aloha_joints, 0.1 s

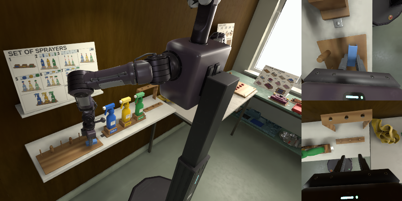R joints 103 71 -124 121 -62 -15 137, 413 -299 1053, 18 0 -98, -1 -100 0, 40. L joints 68 50 -122 79 -39 -6 17, 411 345 826, 0 0 -100, -97 23 0, 24. Torso joints 918. Base. Camera -351 731 1691, 55 -65 -53, -70 -70 13
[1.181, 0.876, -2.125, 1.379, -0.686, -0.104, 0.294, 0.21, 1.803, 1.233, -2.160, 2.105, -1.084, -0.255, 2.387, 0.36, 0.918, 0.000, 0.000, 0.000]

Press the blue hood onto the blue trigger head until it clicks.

[1.190, 0.886, -2.123, 1.395, -0.696, -0.108, 0.296, 0.00, 1.803, 1.233, -2.160, 2.106, -1.084, -0.256, 2.387, 0.36, 0.918, 0.000, 0.000, 0.000]
